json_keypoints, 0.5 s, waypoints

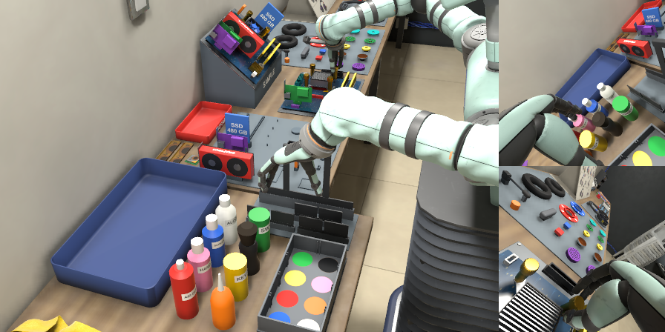R 526 -464 64, -1 -1 -100, -13 -99 1, 23, tips 13 21 105, 20 57 105, 5 57 106. L 424 407 234, -6 0 -100, -100 -1 6, 81, tips 13 10 103, 18 -89 104, 3 -90 105. Base. Camera 216 1151 841, 30 -76 -58, -94 -34 -4
{"right": {"points": [527.1, -462.8, 183.8, 529.4, -442.2, 63.6, 523.6, -485.1, 63.9], "thumb": [12.6, 21.3, 104.9], "index": [19.8, 56.9, 105.5], "middle": [5.3, 57.5, 105.8]}, "left": {"points": [431.5, 406.9, 353.6, 374.2, 406.5, 236.8, 474.6, 407.1, 230.8], "thumb": [12.7, 10.3, 103.3], "index": [17.8, -89.0, 104.3], "middle": [3.4, -89.5, 105.2]}, "base": [0.0, 0.0, 0.000]}

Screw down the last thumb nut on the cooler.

{"right": {"points": [527.0, -463.5, 183.8, 516.9, -444.5, 63.8, 536.1, -483.3, 63.8], "thumb": [12.4, 21.2, 105.0], "index": [19.8, 56.9, 105.4], "middle": [5.4, 57.6, 105.8]}, "left": {"points": [430.8, 407.4, 353.6, 374.2, 406.5, 236.5, 474.6, 407.0, 231.1]}}
